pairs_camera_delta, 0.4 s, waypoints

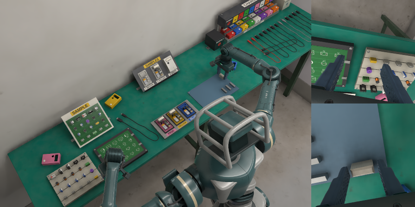R 401 -174 1894, 3 59 81, -60 -64 49, 46. L -209 314 1440, -21 50 84, -79 42 -44, 60. Base. Camera 1474, -3 -59 -81

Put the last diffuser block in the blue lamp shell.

R: position x=+1 y=+0 z=+0 rotation rx=+0.0 ry=-0.1 rz=+0.0 grip=-13 | L: position x=+0 y=+0 z=+0 | base forward=+0 left=+0 turn_left=+0.0
